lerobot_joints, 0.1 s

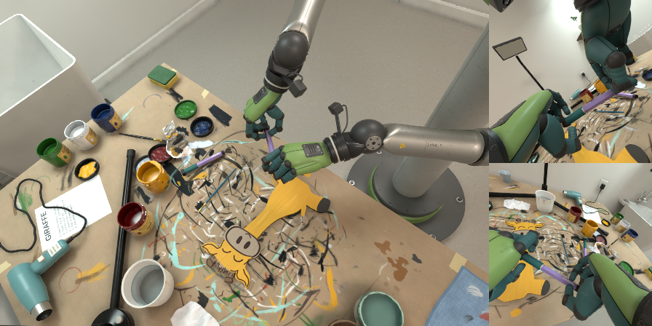R joints 65 12 -80 71 44 -60 69, 637 55 868, -11 24 -96, 99 3 -11, 1, tips 18 35 107, 19 57 107, 6 45 63, -10 41 108, -22 42 51. L joints 10 6 -15 95 -25 -30 32, 648 162 870, 65 2 -76, -76 1 -65, 14, tips 17 -25 106, 17 -66 108, 6 -43 74, -10 -40 66, -21 -39 59. Camera 686 489 1492, 3 -52 -86, -97 19 -15
{"right_j1.pos": 64.9, "right_j2.pos": 11.9, "right_j3.pos": -80.3, "right_j4.pos": 71.1, "right_j5.pos": 43.5, "right_j6.pos": -59.8, "right_j7.pos": 68.5, "right_grip.pos": 1, "right_thumb_x.pos": 18.3, "right_thumb_y.pos": 35.2, "right_thumb_z.pos": 106.6, "right_index_x.pos": 18.8, "right_index_y.pos": 57.2, "right_index_z.pos": 107.0, "right_middle_x.pos": 6.5, "right_middle_y.pos": 44.6, "right_middle_z.pos": 62.8, "right_ring_x.pos": -10.4, "right_ring_y.pos": 40.7, "right_ring_z.pos": 108.1, "right_little_x.pos": -22.0, "right_little_y.pos": 41.7, "right_little_z.pos": 50.5, "left_j1.pos": 9.5, "left_j2.pos": 6.3, "left_j3.pos": -14.8, "left_j4.pos": 94.8, "left_j5.pos": -24.6, "left_j6.pos": -29.8, "left_j7.pos": 31.8, "left_grip.pos": 15, "left_thumb_x.pos": 16.9, "left_thumb_y.pos": -25.4, "left_thumb_z.pos": 105.6, "left_index_x.pos": 17.5, "left_index_y.pos": -66.0, "left_index_z.pos": 107.5, "left_middle_x.pos": 5.9, "left_middle_y.pos": -43.2, "left_middle_z.pos": 73.8, "left_ring_x.pos": -9.8, "left_ring_y.pos": -40.1, "left_ring_z.pos": 65.5, "left_little_x.pos": -20.9, "left_little_y.pos": -38.8, "left_little_z.pos": 59.1}

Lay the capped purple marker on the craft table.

{"right_j1.pos": 64.9, "right_j2.pos": 11.9, "right_j3.pos": -80.3, "right_j4.pos": 71.1, "right_j5.pos": 43.5, "right_j6.pos": -59.8, "right_j7.pos": 68.5, "right_grip.pos": 0, "right_thumb_x.pos": 17.7, "right_thumb_y.pos": 40.4, "right_thumb_z.pos": 104.8, "right_index_x.pos": 19.8, "right_index_y.pos": 51.9, "right_index_z.pos": 104.0, "right_middle_x.pos": 6.5, "right_middle_y.pos": 44.7, "right_middle_z.pos": 62.8, "right_ring_x.pos": -10.4, "right_ring_y.pos": 40.9, "right_ring_z.pos": 108.5, "right_little_x.pos": -22.0, "right_little_y.pos": 41.7, "right_little_z.pos": 50.5, "left_j1.pos": 9.5, "left_j2.pos": 6.3, "left_j3.pos": -14.8, "left_j4.pos": 94.8, "left_j5.pos": -24.6, "left_j6.pos": -29.8, "left_j7.pos": 31.8, "left_grip.pos": 15, "left_thumb_x.pos": 17.7, "left_thumb_y.pos": -25.9, "left_thumb_z.pos": 106.8, "left_index_x.pos": 17.4, "left_index_y.pos": -67.9, "left_index_z.pos": 108.0, "left_middle_x.pos": 5.6, "left_middle_y.pos": -43.3, "left_middle_z.pos": 74.4, "left_ring_x.pos": -9.8, "left_ring_y.pos": -39.8, "left_ring_z.pos": 65.5, "left_little_x.pos": -21.4, "left_little_y.pos": -38.9, "left_little_z.pos": 59.9}
